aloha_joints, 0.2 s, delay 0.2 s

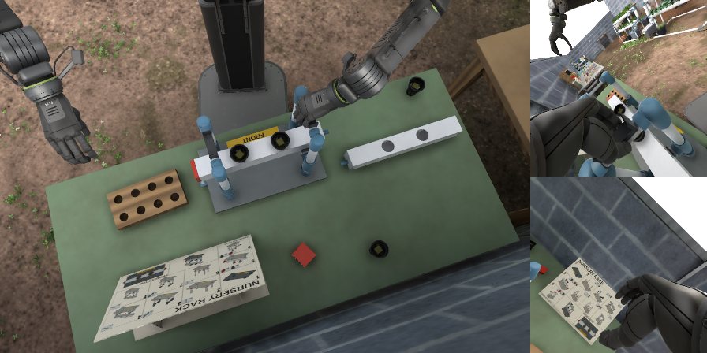R joints 99 74 -88 113 77 -50 25, 552 -279 479, 24 9 -97, 91 33 26, 52, tips 13 7 105, 18 71 105, 3 71 106, -11 72 102, -23 74 92. L joints 82 68 -93 112 112 -53 -49, 439 198 317, 0 -3 -100, -13 99 -3, 16, tips 13 -24 104, 17 -53 105, 3 -52 105, -10 -51 102, -24 -50 92. Torso joints 859. Base. Camera 827 71 1215, -25 1 -97, 5 100 0
[1.427, 1.181, -1.617, 1.955, 1.950, -0.928, -0.858, 0.20, 0.013, -0.024, 0.104, 0.017, -0.053, 0.105, 0.003, -0.052, 0.105, -0.010, -0.051, 0.102, -0.024, -0.050, 0.092, 1.726, 1.291, -1.535, 1.964, 1.338, -0.870, 0.437, 0.64, 0.013, 0.007, 0.105, 0.018, 0.071, 0.105, 0.003, 0.071, 0.106, -0.011, 0.072, 0.102, -0.023, 0.074, 0.092, 0.859, 0.000, 0.000, 0.000]

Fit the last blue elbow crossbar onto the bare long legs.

[1.414, 1.178, -1.620, 1.950, 1.944, -0.916, -0.864, 0.02, 0.011, -0.035, 0.101, 0.017, -0.046, 0.103, 0.004, -0.049, 0.104, -0.010, -0.050, 0.102, -0.023, -0.048, 0.091, 1.726, 1.289, -1.535, 1.963, 1.338, -0.870, 0.437, 0.64, 0.013, 0.007, 0.105, 0.018, 0.072, 0.105, 0.003, 0.071, 0.106, -0.011, 0.072, 0.102, -0.023, 0.074, 0.092, 0.859, 0.000, 0.000, 0.000]
